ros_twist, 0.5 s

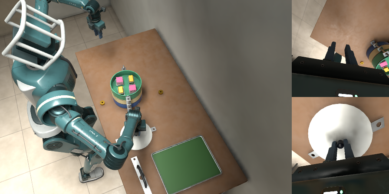R 363 -279 23, 0 0 -100, 96 -29 0, 20. L 364 326 227, 0 0 -100, 41 -91 0, 28. Base. Camera 184 -908 1435, 19 50 -85, 93 -38 -1

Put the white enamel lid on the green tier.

right_twist: {linear: {x: 0.000, y: 0.000, z: 0.030}, angular: {x: 0.00, y: 0.00, z: 0.00}}
right_gripper: {position: 0.000}
left_twist: {linear: {x: 0.000, y: 0.000, z: 0.000}, angular: {x: 0.00, y: 0.00, z: 0.00}}
left_gripper: {position: 0.028}
cmd_vel: {linear: {x: 0.000, y: 0.000}, angular: {z: 0.000}}
